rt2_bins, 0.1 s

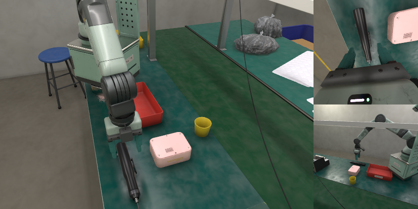R 403 366 105, 0 0 -100, -70 71 0, 66. Camera 778 655 628, -71 -35 -60, -44 90 0

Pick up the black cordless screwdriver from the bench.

0 130 130 115 128 128 128 76
